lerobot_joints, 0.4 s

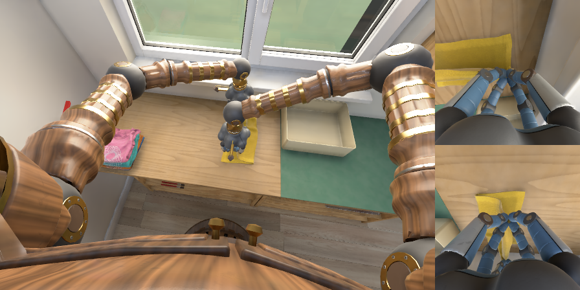R joints 17 85 -124 110 68 -64 56, 529 2 965, 7 -4 -100, 71 71 2, 5, tips 0 -10 179, 14 3 180, 2 14 180, -9 0 178. L joints 20 69 -99 76 66 -69 -74, 764 -1 966, 14 -7 -99, 71 71 5, 2, tips 0 7 178, 10 -4 180, -3 -14 179, -11 -1 180. Torso joints 548. Base. Camera 104 11 1773, 46 7 -88, 15 -99 0
{"right_j1.pos": 17.4, "right_j2.pos": 85.1, "right_j3.pos": -123.8, "right_j4.pos": 109.5, "right_j5.pos": 67.5, "right_j6.pos": -63.7, "right_j7.pos": 55.6, "right_grip.pos": 2, "right_thumb_x.pos": 0.0, "right_thumb_y.pos": -10.5, "right_thumb_z.pos": 179.3, "right_index_x.pos": 14.0, "right_index_y.pos": 2.5, "right_index_z.pos": 180.5, "right_middle_x.pos": 2.1, "right_middle_y.pos": 13.9, "right_middle_z.pos": 180.0, "right_ring_x.pos": -9.1, "right_ring_y.pos": 0.4, "right_ring_z.pos": 178.1, "left_j1.pos": 19.8, "left_j2.pos": 68.7, "left_j3.pos": -98.9, "left_j4.pos": 75.7, "left_j5.pos": 65.5, "left_j6.pos": -69.1, "left_j7.pos": -73.8, "left_grip.pos": 1, "left_thumb_x.pos": 0.0, "left_thumb_y.pos": 7.2, "left_thumb_z.pos": 178.4, "left_index_x.pos": 10.4, "left_index_y.pos": -3.6, "left_index_z.pos": 179.6, "left_middle_x.pos": -2.5, "left_middle_y.pos": -14.5, "left_middle_z.pos": 178.8, "left_ring_x.pos": -10.6, "left_ring_y.pos": -1.2, "left_ring_z.pos": 179.9, "t1.pos": 548.1, "forward.pos": 0.0, "left.pos": 0.0, "turn_left.pos": 0.0}

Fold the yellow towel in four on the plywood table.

{"right_j1.pos": 24.7, "right_j2.pos": 88.9, "right_j3.pos": -124.5, "right_j4.pos": 116.7, "right_j5.pos": 67.3, "right_j6.pos": -61.9, "right_j7.pos": 54.5, "right_grip.pos": 0, "right_thumb_x.pos": 0.0, "right_thumb_y.pos": 6.8, "right_thumb_z.pos": 169.1, "right_index_x.pos": -13.1, "right_index_y.pos": -0.3, "right_index_z.pos": 163.4, "right_middle_x.pos": -0.3, "right_middle_y.pos": -11.2, "right_middle_z.pos": 163.9, "right_ring_x.pos": 13.1, "right_ring_y.pos": -0.2, "right_ring_z.pos": 164.0, "left_j1.pos": 14.2, "left_j2.pos": 71.4, "left_j3.pos": -98.1, "left_j4.pos": 73.8, "left_j5.pos": 67.0, "left_j6.pos": -71.3, "left_j7.pos": -70.3, "left_grip.pos": 0, "left_thumb_x.pos": 0.0, "left_thumb_y.pos": -18.8, "left_thumb_z.pos": 160.2, "left_index_x.pos": -28.0, "left_index_y.pos": 0.1, "left_index_z.pos": 149.2, "left_middle_x.pos": -0.4, "left_middle_y.pos": 22.6, "left_middle_z.pos": 151.1, "left_ring_x.pos": 27.7, "left_ring_y.pos": 0.1, "left_ring_z.pos": 148.9, "t1.pos": 548.8, "forward.pos": 0.0, "left.pos": 0.2, "turn_left.pos": 0.0}
